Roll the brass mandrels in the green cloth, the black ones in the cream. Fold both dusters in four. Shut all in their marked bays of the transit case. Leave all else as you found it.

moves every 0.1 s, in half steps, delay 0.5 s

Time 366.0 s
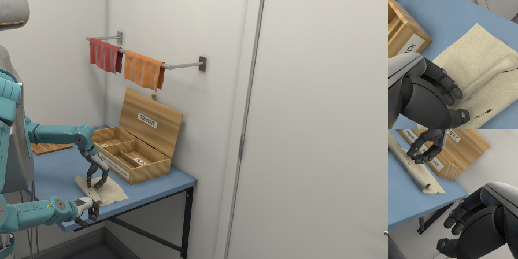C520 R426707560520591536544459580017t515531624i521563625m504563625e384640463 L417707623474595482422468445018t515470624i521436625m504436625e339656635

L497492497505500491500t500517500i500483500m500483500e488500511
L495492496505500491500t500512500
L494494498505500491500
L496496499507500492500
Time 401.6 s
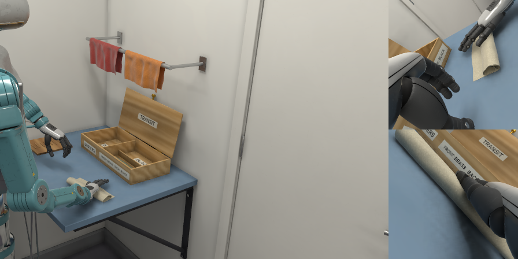C520 R419725619513591540529458586030t557604574i527644597m505654602e393659516 L372694660514599497403514518044t515483624i521424626m504423625e288605686

R514508515
R514508514t501498502
R513508511
R511508510t501499502
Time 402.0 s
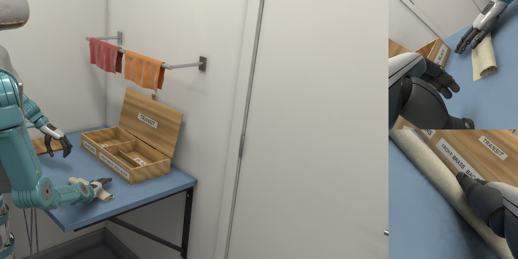C520 R422725622513591540529458586029t554604574i527644597m505654602e395658520 L372694660514599497403514518044t515483624i521424626m504423625e288605686

R511506510
R510506508
hold
Rt499500500
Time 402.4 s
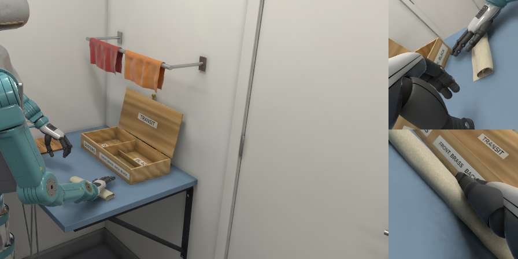C520 R424725626513591540529458586030t556603575i527644597m505654602e397657524 L372694660514599497403514518044t515483624i521424626m504423625e288605686

R501506498
hold
Rt501500500
hold
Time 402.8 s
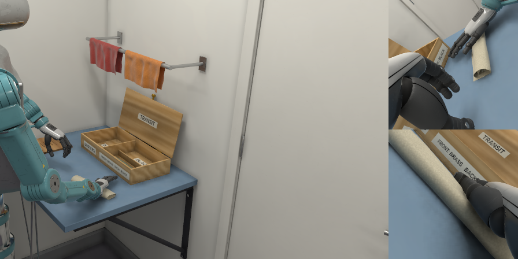C520 R426725628513591539529459586030t556603576i527644597m505654602e398656528 L372694660514599497403514518044t515483624i521424626m504423625e288605686

hold
hold
R501504496t501500500
hold
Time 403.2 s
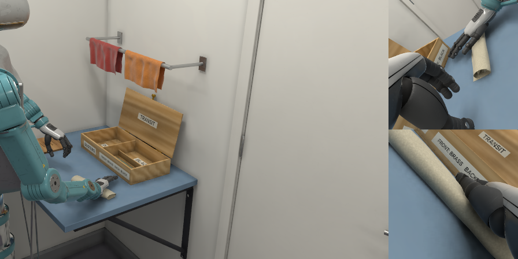C520 R426726628513591539529459586030t555604575i527644597m505654602e398656528 L372694660514599497403514518044t515483624i521424626m504423625e288605686

Rt502500499
Rt498501500
Rt497501500
Rt499500500
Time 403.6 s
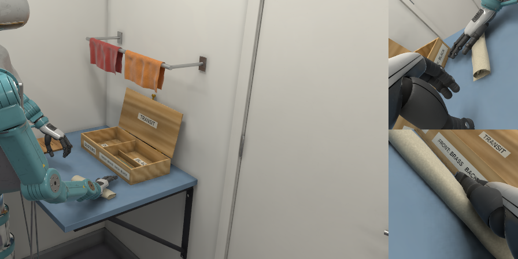C520 R426726628513591539529459586030t556604575i527644597m505654602e398656528 L372694660514599497403514518044t515483624i521424626m504423625e288605686

hold
hold
hold
hold
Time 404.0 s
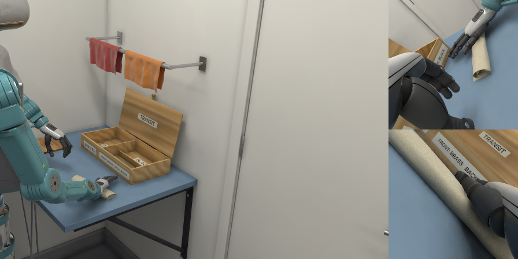C520 R426726628513591539529459586029t556604574i527644597m505654602e398656528 L372694660514599497403514518044t515483624i521424626m504423625e288605686

Rt501499501
hold
Rt501499501
hold
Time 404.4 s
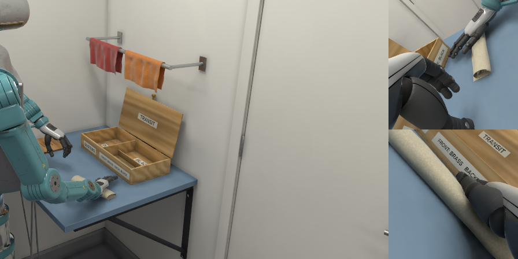C520 R426726628513591539529459586029t555604574i527644597m505654602e399656528 L372694660514599497403514518044t515483624i521424626m504423625e288605686

hold
hold
R501490498 Lt500503500i500497500m500497500
R499476496 Lt500507500i500493500m500493500
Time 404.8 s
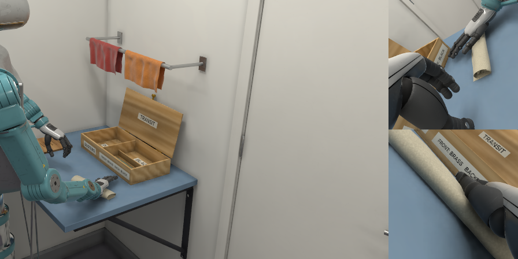C520 R426726628513591539529459586030t555604574i527644597m505654602e399656528 L372694660514599497403514518044t515483624i521424626m504423625e288605686

R499468496501500498500
R499472491501500498500t500501500
R499476485
R502478475
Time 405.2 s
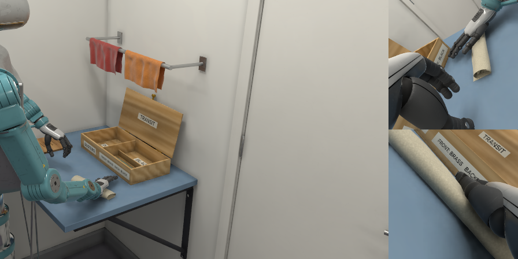C520 R426725628513591539529459586030t556604574i527644597m505654602e399656528 L372694660514599497403514518044t515483624i521424626m504423625e288605686

R504480463 L507500498500494500500
R507484456 L514500496499488502500
R510484448 L519498494499484502500
R512486443 L522498493499482502500
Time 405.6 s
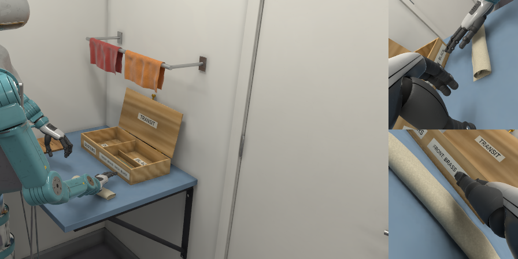C520 R426719626514591539529459586030t557603575i527644597m505654602e401656523 L372694660514599497403514518057t515489624i521417626m504417625e288605686

R512486441 L524498492501480503500
R512484443 L527498488499478502500
R511484445500502500500 L530498487499476502500
R512486447500506500500 L532500488501474503500
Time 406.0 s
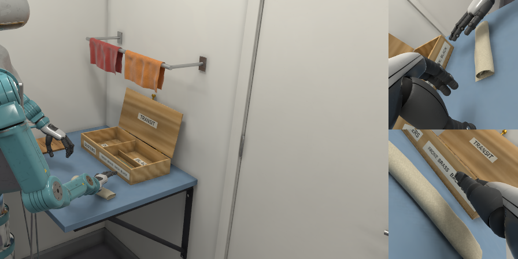C520 R427715618514591539529458586030t556604574i527644597m505654602e405655513 L374694660513599498402513512057t515489624i521417626m504417625e289607685

R512486449500506500500 L533498484501474503500
R512486449500506500500 L534498482499474502500
R512486449500506500500 L536500481499474502500
R513486452500506500500 L537500479501474503500
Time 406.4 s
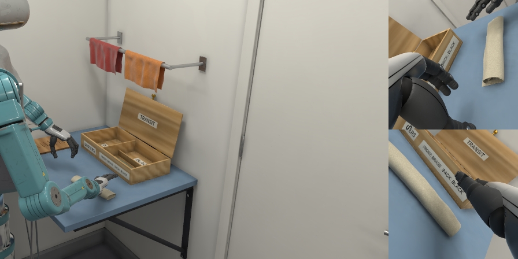C520 R430712605514591539529459586030t556604574i527644597m505654602e407653500 L379693658512599499401512496057t515489624i521417626m504417625e290613683

R512488453500506500500 L536500475501472503500
R511488455500506500500 L537500473499472504500
R511490455500506500500 L535500472499472504500
R513490458500506500500 L535502472499472502500
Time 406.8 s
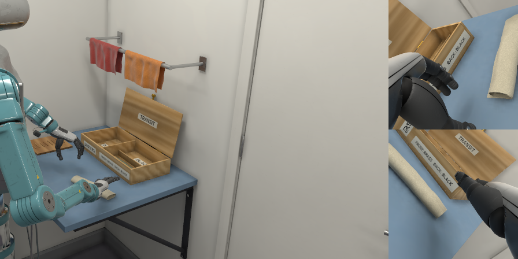C520 R433708594516591538533458585030t556604574i527644597m505654602e406650489 L386693654510600501403510477057t515489624i521417626m504417625e293625678

R511492462 L537504468499472502500
R510492465500504500500 L537508466499474504500e556542450
R509494467500504500500 L537512466499476504500
R507494473500504500500 L537516468499476504500
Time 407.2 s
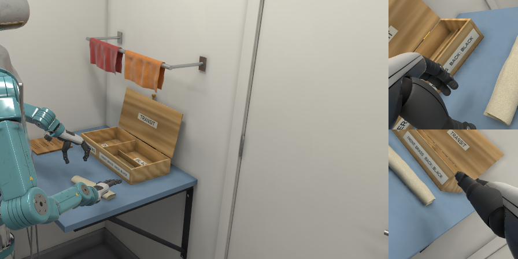C520 R435706584517591538536459583030t556604574i527644597m505654602e404647480 L394693649507600502410507457057t515489624i521417626m504417625e301638669

R505496485 L535518468497476503500
R502500494 L535518468497478501500
L532518469499480502500
L531516471499482502500
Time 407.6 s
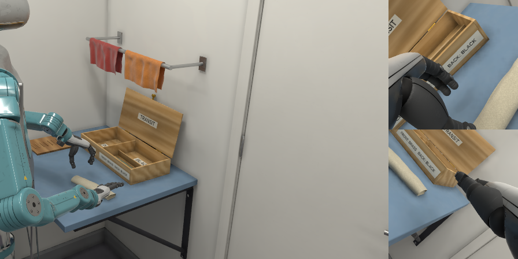C520 R438704575519591537539458582030t556604574i527644597m505654602e403643473 L402695642504600502420505440057t515489624i521417626m504417625e312649658

L528516474497482501500
L525514477497486501500
L514508486499492502500
hold
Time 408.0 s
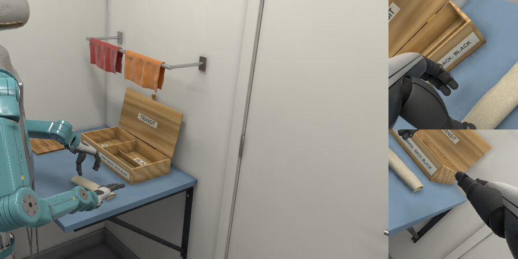C520 R439703572519591537540458582030t556604574i527644597m505654602e402642471 L410698635501600501432502427057t515489624i521417626m504417625e323655646

hold
hold
L501508503
L501518503
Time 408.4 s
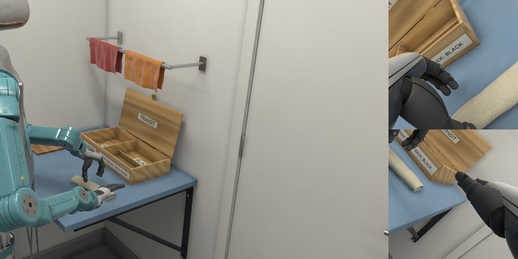C520 R439703572519591537540459582030t556604574i527644597m505654602e402642471 L415702630500600500441500419057t515489624i521417626m504417625e331657637

L499524502501502498500
L499526502e497500508
L499528502
L502526501
